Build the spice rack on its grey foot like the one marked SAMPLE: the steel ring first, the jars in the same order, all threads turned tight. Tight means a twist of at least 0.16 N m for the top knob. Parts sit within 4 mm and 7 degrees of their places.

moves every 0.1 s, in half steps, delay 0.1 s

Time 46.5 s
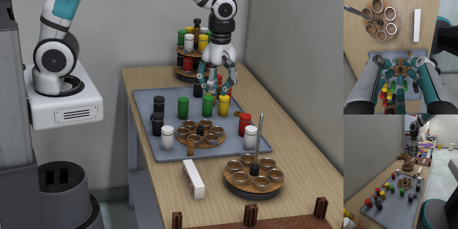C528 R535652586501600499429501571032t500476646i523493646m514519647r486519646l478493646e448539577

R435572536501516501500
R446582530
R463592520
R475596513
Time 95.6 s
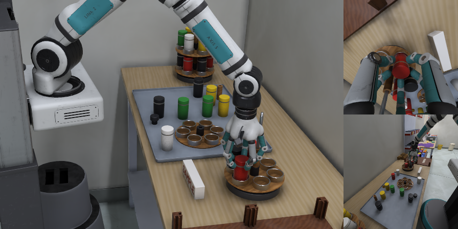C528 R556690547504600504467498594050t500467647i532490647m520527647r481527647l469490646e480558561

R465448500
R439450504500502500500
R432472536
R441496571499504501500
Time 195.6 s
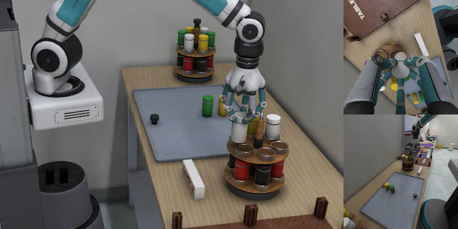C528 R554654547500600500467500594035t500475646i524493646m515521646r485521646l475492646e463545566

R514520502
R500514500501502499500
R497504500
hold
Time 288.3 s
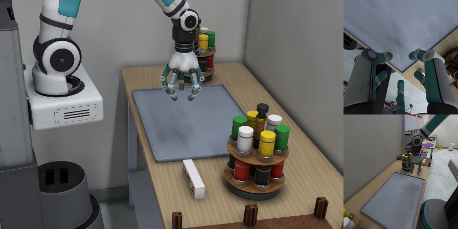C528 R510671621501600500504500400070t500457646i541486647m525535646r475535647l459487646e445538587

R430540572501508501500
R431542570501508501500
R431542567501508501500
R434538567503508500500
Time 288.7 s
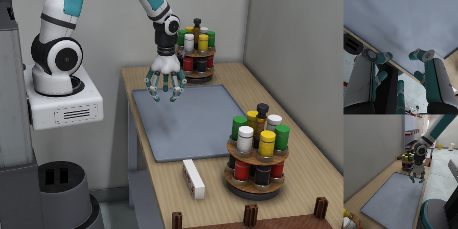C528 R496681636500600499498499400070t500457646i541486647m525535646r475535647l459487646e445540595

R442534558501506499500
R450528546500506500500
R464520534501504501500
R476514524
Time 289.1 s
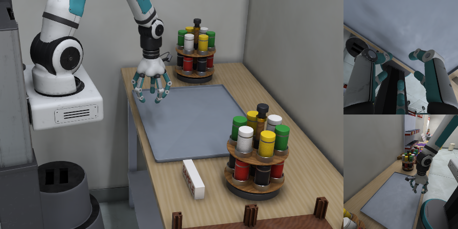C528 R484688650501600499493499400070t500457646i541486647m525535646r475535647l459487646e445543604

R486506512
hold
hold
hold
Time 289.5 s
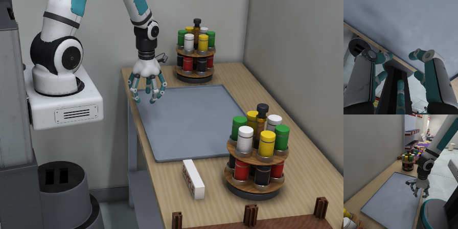C528 R480691653500600500492500400070t500457646i541486647m525535646r475535647l459487646e445544607

R500498497500502500500
R500500497
R500512497
R501526496
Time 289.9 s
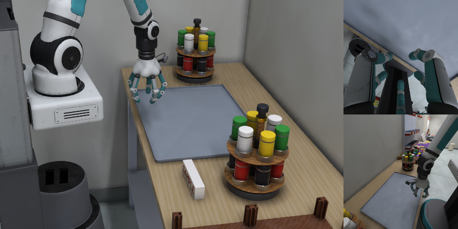C528 R480691653500600500492500400070t500457646i541486647m525535646r475535647l459487646e445544607

R501542496
R501554496501502501500
R500562497
R500564497
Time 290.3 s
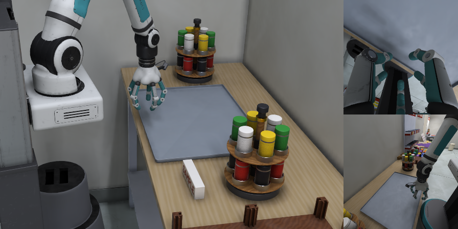C528 R481699653500600500491500400070t500457646i541486647m525535646r475535647l459487646e450548612

R500556497
R500544497
R503530497
R506520500
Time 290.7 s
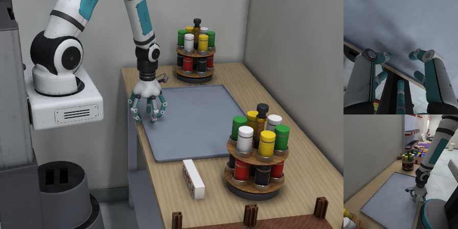C528 R481712653499600500491500400070t500457646i541486647m525535646r475535647l459487646e456556620

R510508501
R517500502
R523498502
R530498506
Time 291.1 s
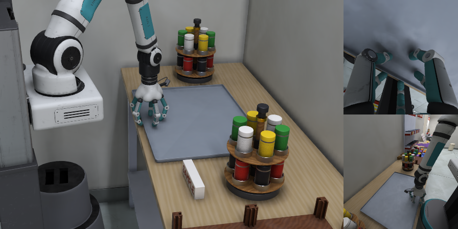C528 R483714653500600500491500400070t500457646i541486647m525535646r474535647l458487646e458558622

R540498509l501500500
R552498512
R557498511l502499500
R559498513
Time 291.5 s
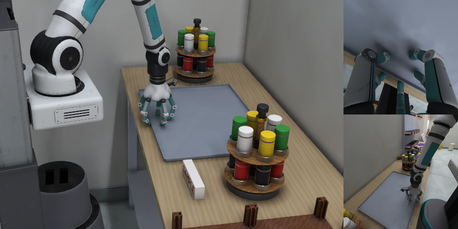C528 R492714655499600500491500400070t500457646i541486647m525535646r474535647l458487646e462560621

R559498513
R559498513r502500500
R559498513r501500500
R557498511r501500500
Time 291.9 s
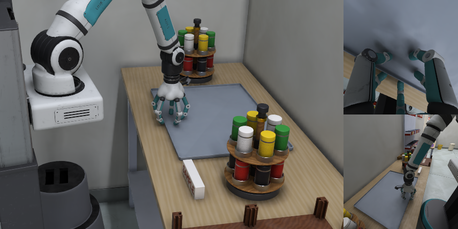C528 R504714658499600500491500400070t500457646i541486647m525535646r474535647l459487646e468564621

R554498511l502500501
R547498510
R530498506
R514498502r501499500l502500500
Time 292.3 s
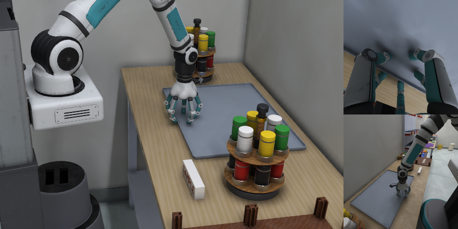C528 R516714661499600500491500400070t500457646i541486647m525535646r474535647l459487647e473568621

Rl501500499
Rl501500499
hold
hold
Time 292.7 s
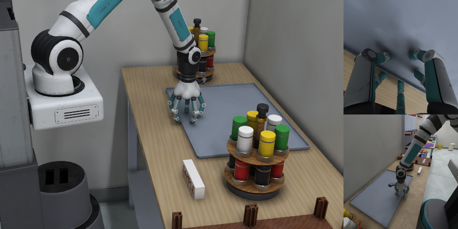C528 R518714661500600500491500400070t500457646i541486647m525535646r475535647l460487647e473569621

hold
Rl499500500
R498498496
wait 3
R500480497
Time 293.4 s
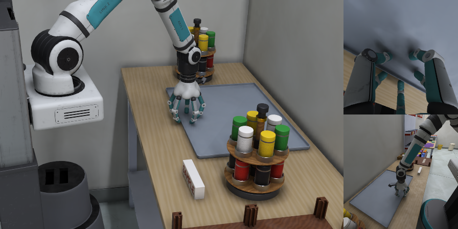C528 R518714661500600500491500400069t500457646i541486647m525535646r475534647l459487647e473569621

R500460497
R500436497
R499418499
R499410499
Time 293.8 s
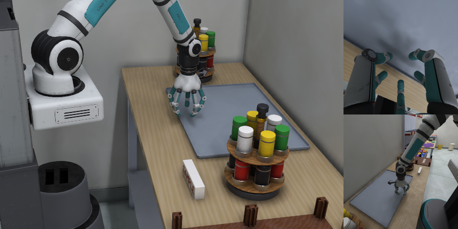C528 R518705661500600500491500400069t500457646i541486647m525535646r475534647l459487647e471564619

R499412499
R500422497r499500500
R500436497
R500452497
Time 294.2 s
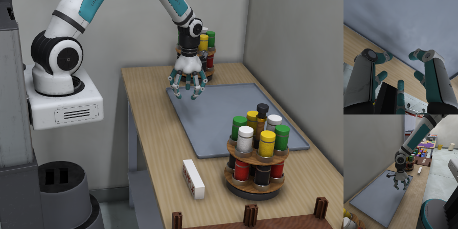C528 R518687661500600500491500400069t500457646i541486647m525535646r475534647l459487647e463555612

R499466499
R499482499
hold
R500498497
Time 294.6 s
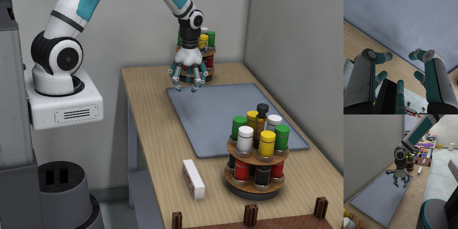C528 R518682661500600500491500400070t500457646i541486647m525535646r474534647l459487647e460552610

hold
hold
hold
hold
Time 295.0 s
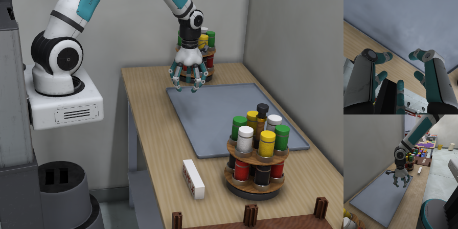C528 R518682661500600500491500400070t500457646i541486647m525535646r474534647l459487647e461552610

hold
hold
hold
hold
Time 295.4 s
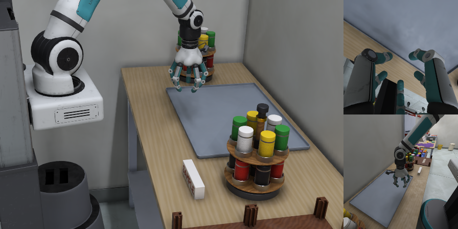C528 R518682661500600500491500400070t500457646i541486647m525535646r474534647l459487647e461552610

done
